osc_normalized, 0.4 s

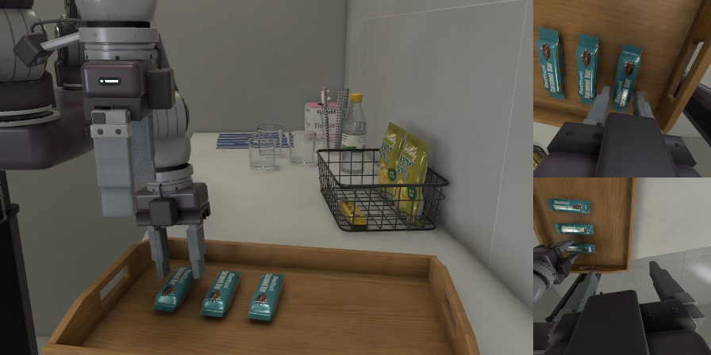R 292 -461 224, 0 0 -100, 0 -100 0, 94. L 311 -279 39, 8 -8 -99, -97 21 -10, 44. Camera 404 -930 369, 5 96 -28, 100 -5 0

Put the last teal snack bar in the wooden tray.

[0.000, 0.000, 0.000, 0.000, 0.000, 0.000, -1.00, -0.007, 0.101, 0.447, 0.003, 0.003, 0.000, -0.77]
